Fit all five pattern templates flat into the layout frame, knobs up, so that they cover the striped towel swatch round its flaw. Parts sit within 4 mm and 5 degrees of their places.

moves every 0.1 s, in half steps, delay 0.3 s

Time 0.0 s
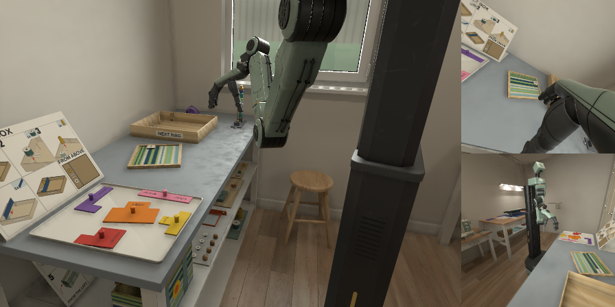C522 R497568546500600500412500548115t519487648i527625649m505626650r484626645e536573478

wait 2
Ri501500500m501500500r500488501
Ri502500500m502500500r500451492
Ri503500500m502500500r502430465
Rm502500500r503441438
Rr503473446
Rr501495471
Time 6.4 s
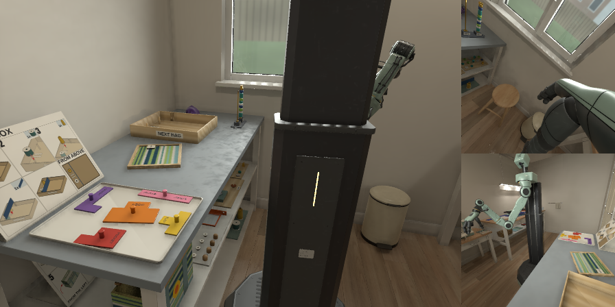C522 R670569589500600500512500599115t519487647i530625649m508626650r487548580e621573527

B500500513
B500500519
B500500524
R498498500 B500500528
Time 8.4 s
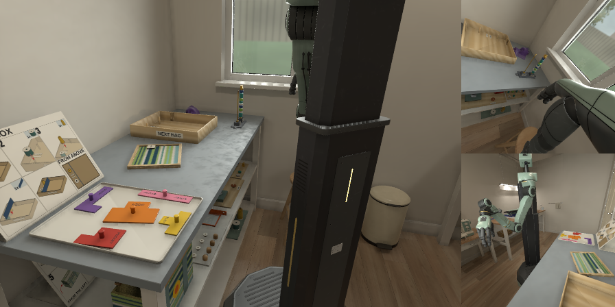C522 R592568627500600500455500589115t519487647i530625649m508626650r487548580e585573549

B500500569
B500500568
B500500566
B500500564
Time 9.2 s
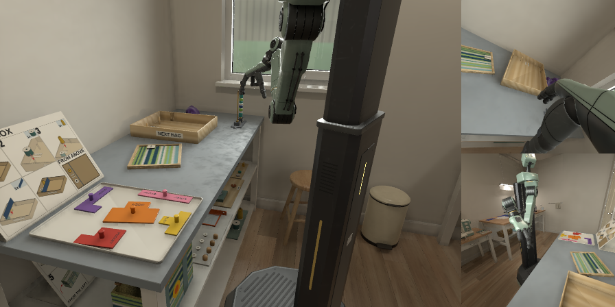C522 R527568622500600500421500561115t519487647i530625649m508626650r487548580e556573549

B500500549
R502498500 B500500546
B500500542
B500500537
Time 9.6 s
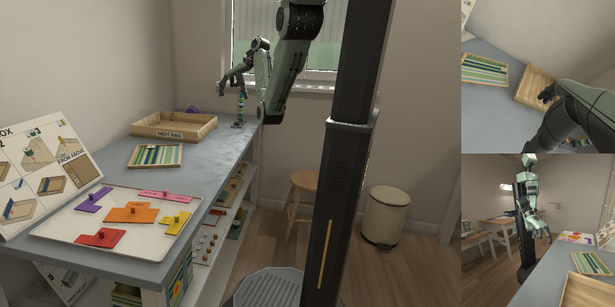C522 R503568613500600500412500547115t519487647i530625649m508626650r487548580e544573545

B500500532
B500500527
B500500523
R502500500 B500500518
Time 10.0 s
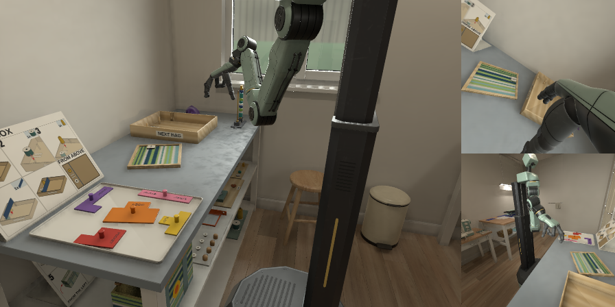C522 R487568603500600500406500535115t519487647i530625649m508626650r487548580e535573541

B500500512
R502500502 B500500507
hold
R500500500
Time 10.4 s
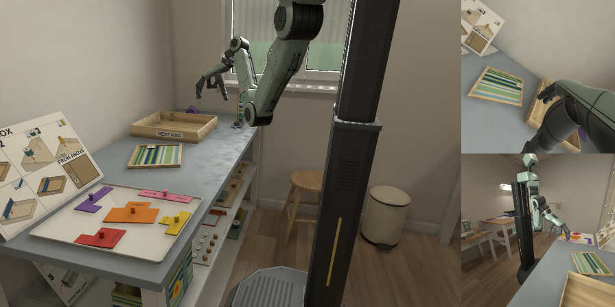C522 R479568598500600500404500529115t519487647i530625649m508626650r487548580e531573539

hold
hold
R496500496t500501500i500497501m500499500
R489500489500498500500t500504501i500493501m500496500
R472502474500496500500t500507501i500490501m500492500
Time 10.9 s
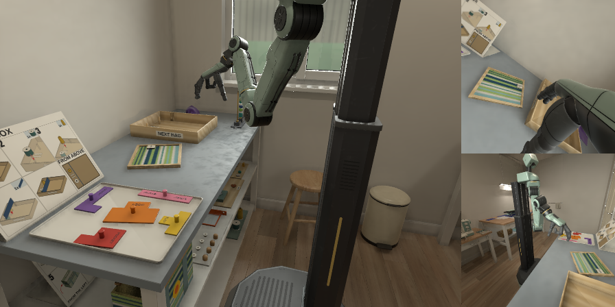C522 R479568597500600500404500528115t519487647i530625649m508626650r487548580e530573538

R453506455500492500500t500509501i500490500m500490500
R436514434500490500500t500511500i500490499m500489500
R425524417500488500500t500511500i500490500m500489500
R426536409500486500500t500511500i500490500m500489500
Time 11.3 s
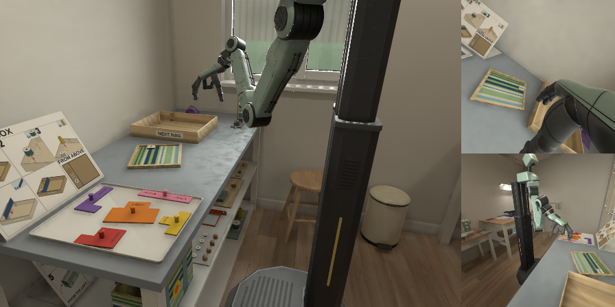C522 R474569593500600500404500526106t520493649i530616650m508620650r487548580e529574537

R430542407500486500500t500510500i500490500m500490500
R438546406500486502500t500511500i500489500m500490500
R444548404500486502500t500510500i500489500m500489500
R451548400500486502500t500510500i500489500m500489500
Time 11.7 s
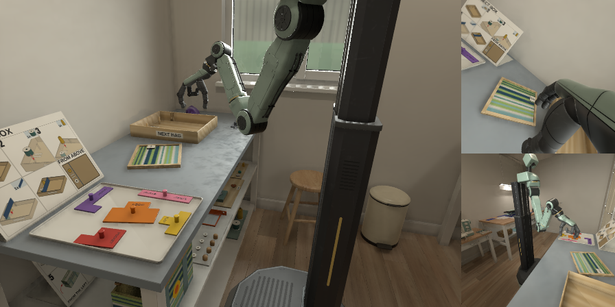C522 R459575575501600500401501517078t520507649i530602650m508605650r487548580e524578527

R455548399498484502500t500510500i500489500m500489500
R463548395498484502500t500509500i500493500m500489500
R469548394500486502500t500509500i500495500m500490500
R477548394500486502500t500509500i500496500m500495500
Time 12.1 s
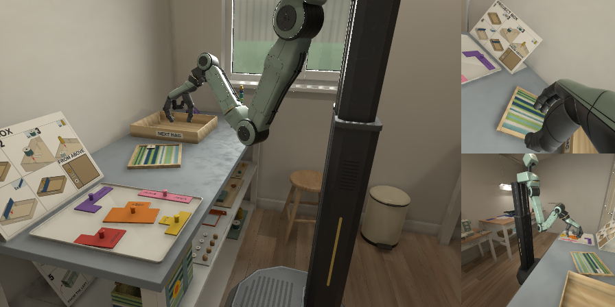C522 R447586553501600501400501506052t520519649i530588650m508592650r487548580e524583512

R485548393498486502500t500503500m500497500
R491548391498486500500t500504500
R495548389498486500500t500503499i500497499m500497499r500500499
R504548386498486502500t500501500i500499500m500499500r500501500
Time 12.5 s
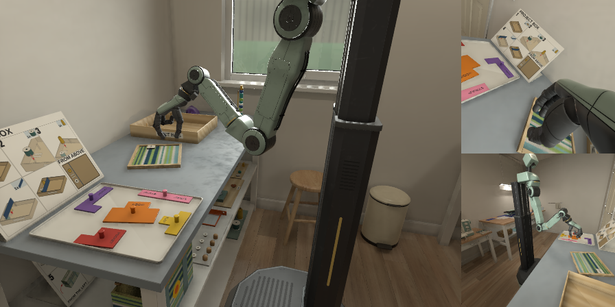C522 R440596530500600501400500495032t520530649i530581650m508581650r487548580e529587500

R510548384498486502500t500501500
R516548385500486502500r500500501
R519548389498486502500
R522546405498488502500
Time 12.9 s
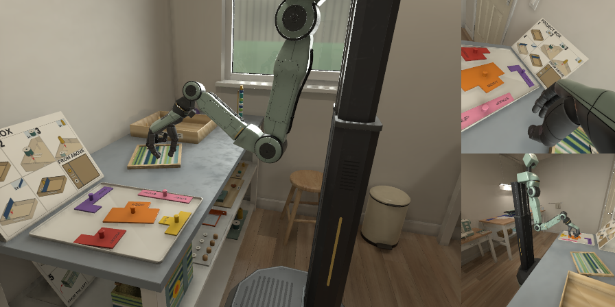C522 R440606508501600500401501486027t520533648i530579650m508579649r486548579e539590490

R521546425498492500500
R513540453498494500500
R505530478
R502518494
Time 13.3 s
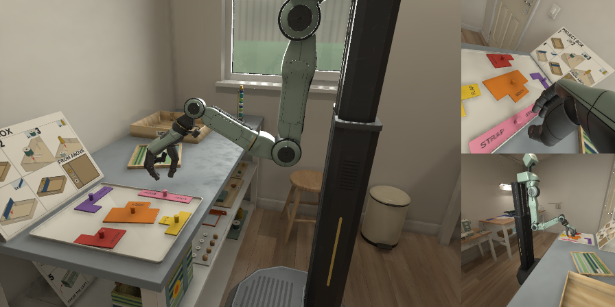C522 R444616484500600501403500476027t520533649i530579650m508580650r487548580e551590485

R500508498
hold
hold
hold
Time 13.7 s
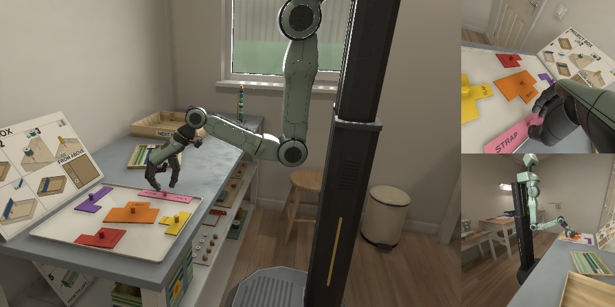C522 R446623478500600501404500473027t520533649i530579650m508580650r487548580e556590485

R500508504
R498518504t500502500i500498500m500498500
R498526504t500505500i500494500m500495500
R500528502m500495500
R500526500t500505500i500494500m500495500
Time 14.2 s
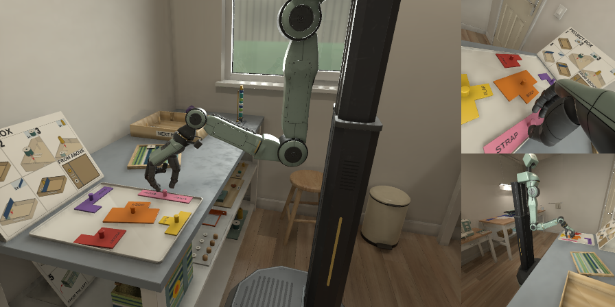C522 R446624478500600500404500473027t520533649i530579650m508580650r487548580e556590485

R500520500t500504500i500494500m500495500
Rt500504500i500494500m500495500
R502504500t499505500i500494500m500495500
Rt499505500i500494500m500495500
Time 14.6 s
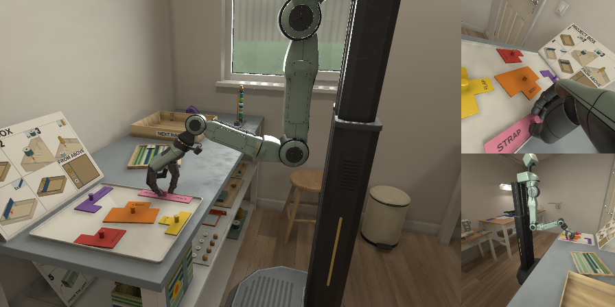C522 R445629478500600500404500473018t520537649i530574650m508575650r487548580e557590485

Rt499506500i500498500m500495500
Rt500501499i500500499m500495500
Rt500505498i500495498m500499499r500500499
Rt501509497i499492498m500498498r500500498
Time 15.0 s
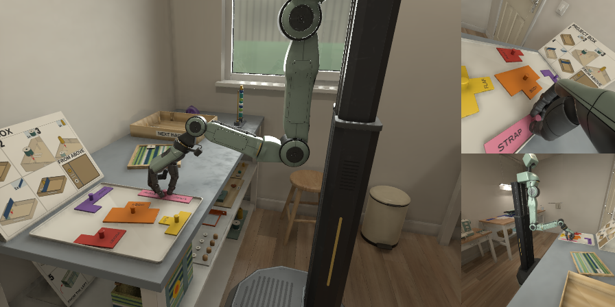C522 R445630478500600500404500474007t520541649i531567651m508568650r487548580e557590485

Rt501514496i498491497m500496497r500500496
R502500500t501514496
R502492500r500500496
R500474500r500500497
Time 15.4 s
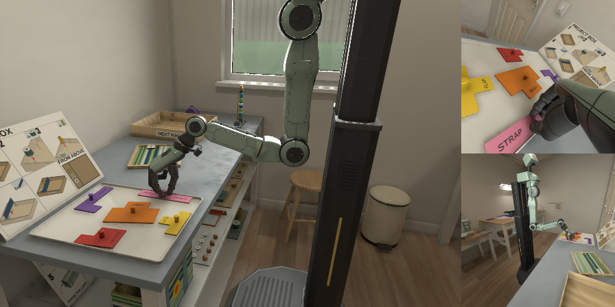C522 R445630478500600500404500474005t520542649i531566650m508566650r487548580e557590485

R498458500r500500497
R500454500r500501497
R500460500
R498476500r500501497
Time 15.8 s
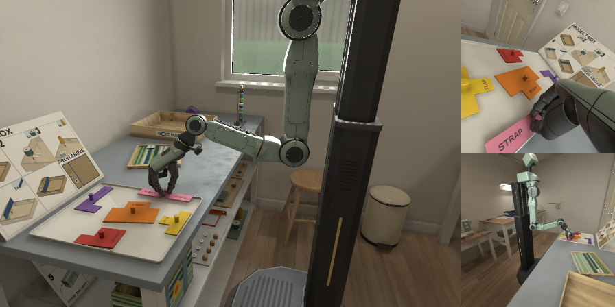C522 R446628478500600500404500474003t519543649i531565650m508566649r487548574e557590485

hold
Rr500501497
R502500500
hold
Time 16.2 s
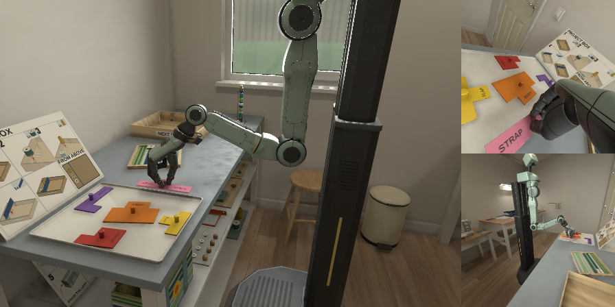C522 R446620478500600500404500473003t519543649i531565650m508566650r487549572e554590485

R500500504500502500500r500501499
R497498512500504500500
R496496532500510500500
R494496554500518500500
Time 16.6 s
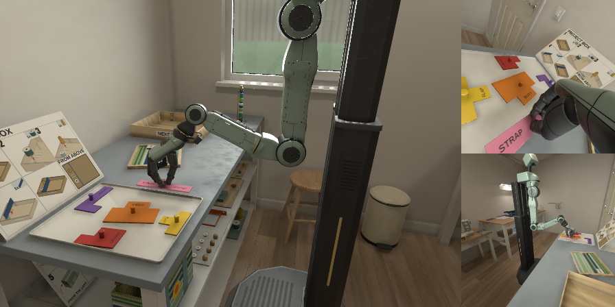C522 R446620478500600500404500473003t519543649i531565650m508566650r486550568e554590485

R491496578500528500500
R489494598500534500500
R487494607502538500500
R486496613502540500500
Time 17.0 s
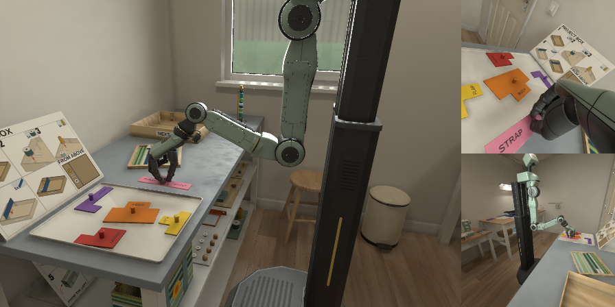C522 R445619485500600500402500481003t519543649i531565650m508566650r486551568e554590485

R486498613502540502500
R486498613504540500500
R486498613504540500500
R486498613504540500500
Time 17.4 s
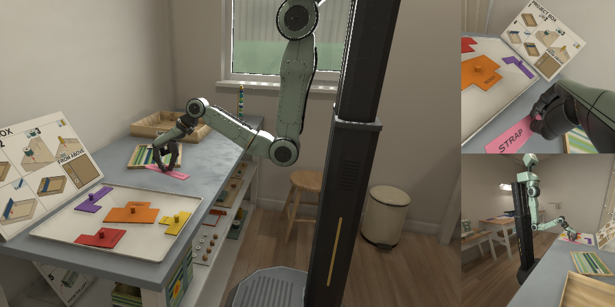C522 R442618508500600499400500509003t519543649i531565650m508566650r486551568e549590486

R486500615504540500500
R484498615504540500500
R484500613502540500500t503513497m500495498
R487502611502540500500
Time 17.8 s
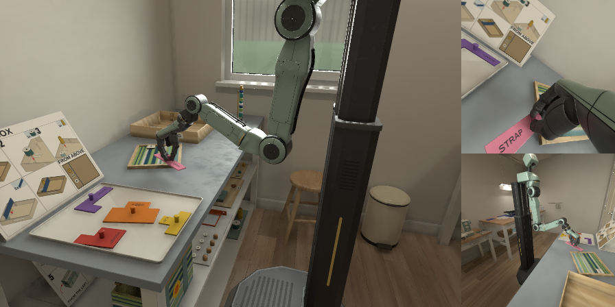C522 R439618533500600500408500538003t519543649i531565650m508566650r486551568e542590490

R487506609504538500500
R487512603504536500500
R488522583504530500500
R492526560504522500500
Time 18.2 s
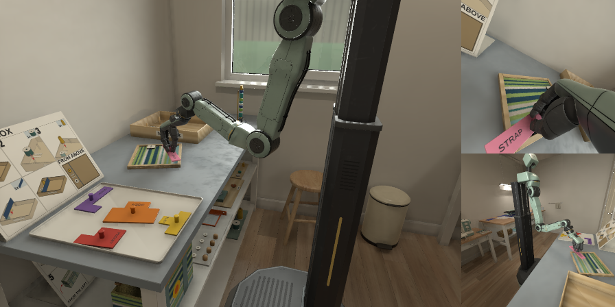C522 R436619558500600500423500564003t520544649i531565650m508566650r486551568e531588498

R496524534504512500500
R497520516502506500500
R498514504
R498506500
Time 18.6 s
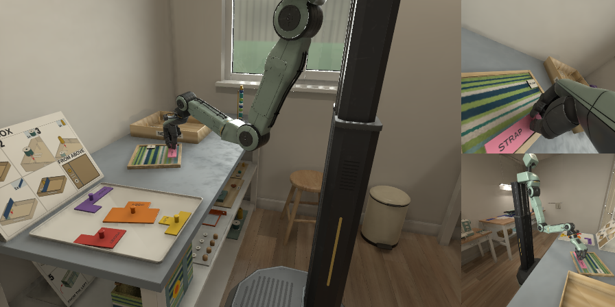C522 R434623576501600501439500579003t520544649i531566650m509566650r486551568e523585505

R500502498
hold
hold
hold
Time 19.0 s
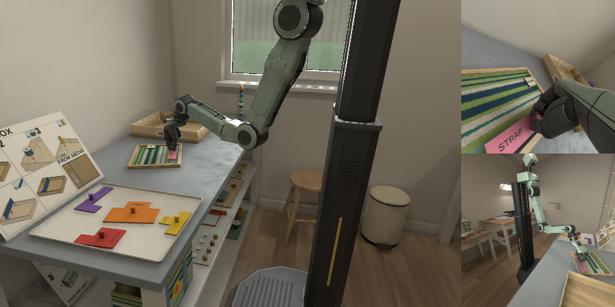C522 R433626579501600502441499581003t520544649i531566650m509566650r486551568e523584506

hold
hold
R498500500
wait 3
R502498500498498502500
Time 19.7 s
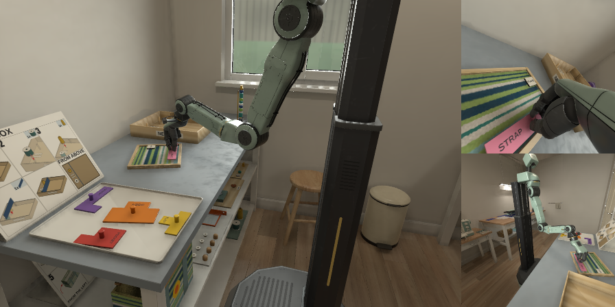C522 R433626579501600502441499581003t520544649i531566650m509566650r486551568e523584506

R504498500494498502500
R504502500
R502506500
R502508500
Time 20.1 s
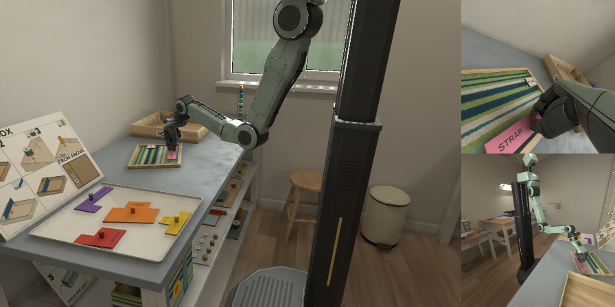C522 R433626578500600501441499581003t520544649i531566650m509566650r486551568e523584506

R502508500
R502508502
R502508502
R504504504
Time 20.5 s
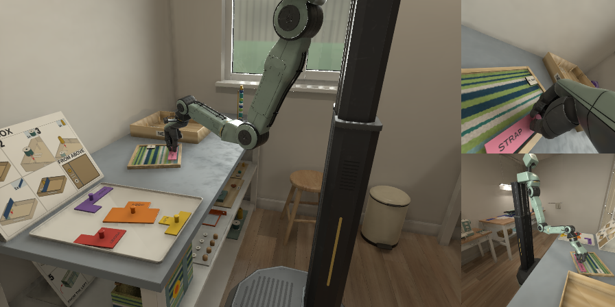C522 R434628578500600499441501580003t520544649i531566650m509566650r486551568e523584506

R506502506
R506502506
R504502504
hold
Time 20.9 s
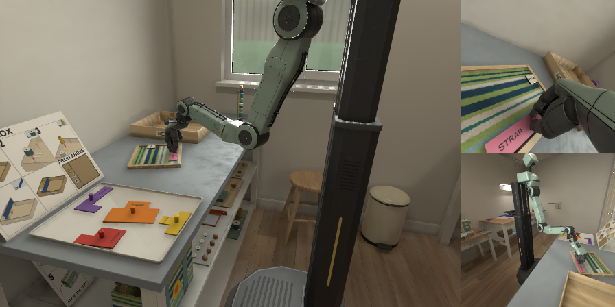C522 R434629579500600499441501580003t520544649i531566650m509566650r486551568e523585506

R502502502
hold
hold
R500500500
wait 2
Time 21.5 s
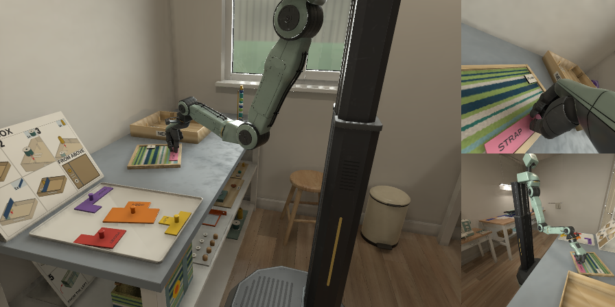C522 R435629580500600499441501580003t520544649i531566650m509566650r486551568e524584506

hold
Rt502511496i499493498
Rt501505499i500497499m500498499
Rt500499500i499500500m500501500
Ri499501500
Rt500499500i499501500m500501500
Ri500501500m500501500
Rt500498500i500502500m500503500
Rt500494500i500508500m500507500r500499502
Rt500493499i500510499m500508500r500499506
Rt500495499m500505500r500497508
Rt500499499i500501499m500501500r500498508
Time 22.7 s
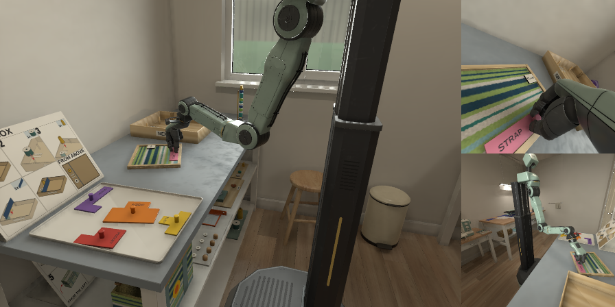C522 R435629580500600499441501581008t520541649i531568651m509568650r486551568e524585506

Rt500502500i500498500r500499506
hold
Rr500500502
Rt500499500i500501500m500502500
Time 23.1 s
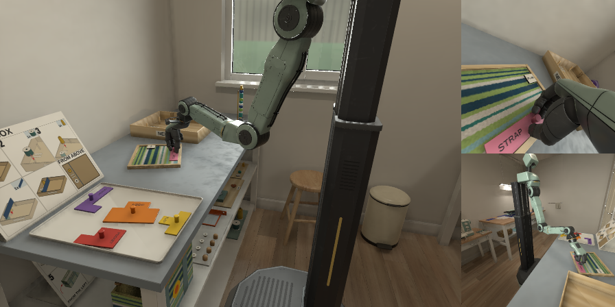C522 R435629580500600499441501581022t520535648i531577650m509575650r487548576e524585506

Rt499495500i500505500m500505500
R500496500
R500486500t500497500
R500472500
R500462500
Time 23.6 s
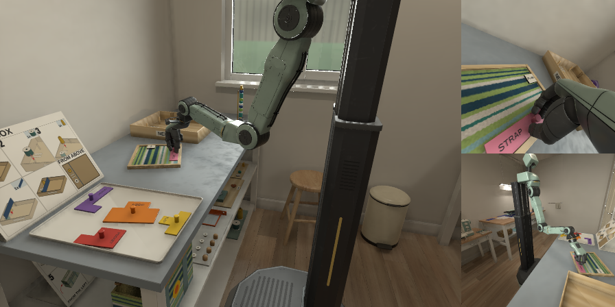C522 R435629580500600499441501581022t520536649i531577650m509577650r487548580e524585506

R500458498
R499464486
R496474472
R496486446500502500500
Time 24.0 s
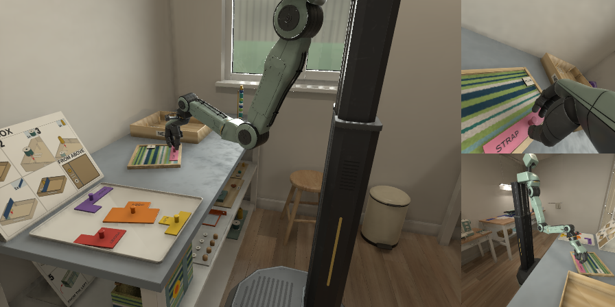C522 R435624580500600499441500581028t520533649i531580650m509579650r487548580e523584507

R493496417500504500500
R491500395500504500500
R490500383498504500500
R490500379498506500500
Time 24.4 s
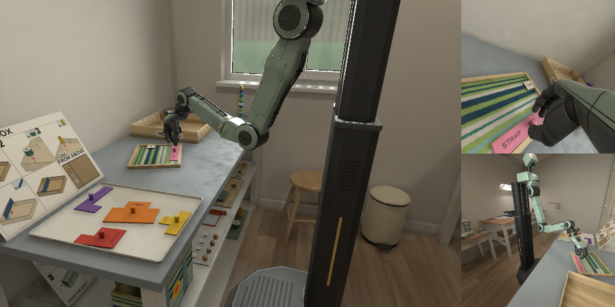C522 R435618573500600499441500581028t520533649i531580650m509580650r487548580e524585504

R490502379
R490502379500504498500
R490500379498506498500
R488500377498506500500
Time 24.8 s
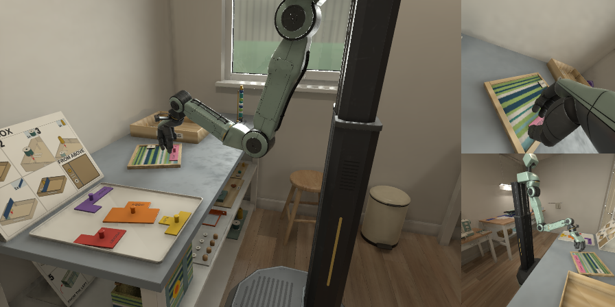C522 R433618549499600500445500583028t520533649i531580650m509580650r487548580e529588494

R488502379498504500500
R490502379498504498500
R490500379498504498500
R488500377498504500500
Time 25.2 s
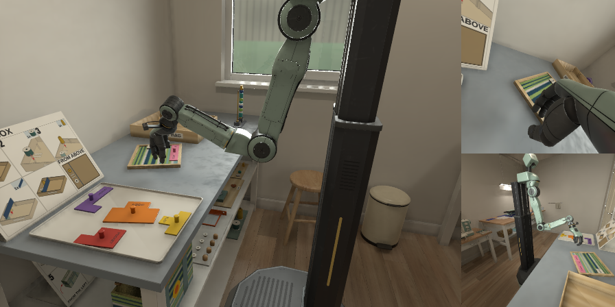C522 R431618522499600500448499585028t520533649i531580650m509580650r487548580e531589488

R488500377498504500500
R488500377498506498500
R488502379
R488504381498504498500
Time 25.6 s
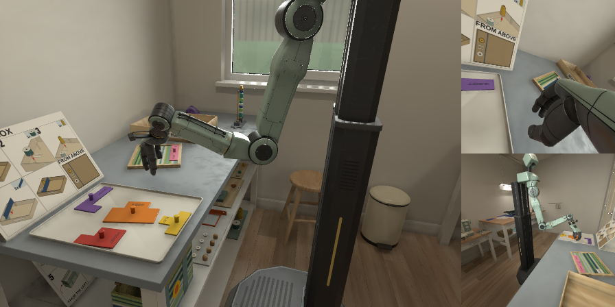C522 R429618495499600501451499587028t520533649i531580650m509580650r487548580e529588482

R490508383498504500500
R491512399498504500500
R493518421
R495518450
